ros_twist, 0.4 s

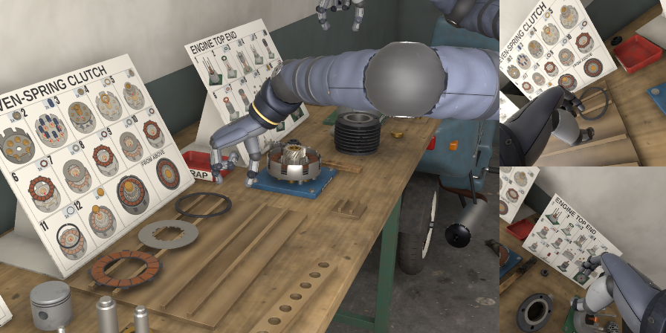R 552 -247 293, 0 0 -100, 100 -3 0, 54, tips 15 12 125, 24 81 126, 6 82 125, -10 40 66, -22 39 59. L 630 228 81, 2 2 -100, -99 -13 -2, 24, tips 15 -19 125, 15 -73 125, 7 -43 74, -10 -40 66, -21 -39 59. Base. Camera 221 1205 532, 33 -87 -37, -93 -36 0

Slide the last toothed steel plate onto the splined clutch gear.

right_twist: {linear: {x: 0.000, y: 0.000, z: 0.000}, angular: {x: 0.00, y: 0.00, z: 0.00}}
right_gripper: {position: 0.054}
right_thumb: {thumb_x: 0.000, thumb_y: 0.000, thumb_z: 0.000}
right_index: {index_x: 0.000, index_y: 0.000, index_z: 0.000}
right_middle: {middle_x: 0.000, middle_y: 0.000, middle_z: 0.000}
right_ring: {ring_x: 0.000, ring_y: 0.000, ring_z: 0.000}
right_little: {little_x: 0.000, little_y: 0.000, little_z: 0.000}
left_twist: {linear: {x: 0.058, y: 0.209, z: -0.025}, angular: {x: -0.03, y: 0.02, z: 0.21}}
left_gripper: {position: 0.022}
left_thumb: {thumb_x: 0.000, thumb_y: -0.001, thumb_z: 0.000}
left_index: {index_x: 0.001, index_y: 0.000, index_z: 0.000}
left_middle: {middle_x: 0.000, middle_y: 0.000, middle_z: 0.003}
left_ring: {ring_x: 0.000, ring_y: 0.000, ring_z: 0.002}
left_little: {little_x: -0.001, little_y: -0.002, little_z: 0.000}
cmd_vel: {linear: {x: 0.000, y: 0.000}, angular: {z: 0.000}}
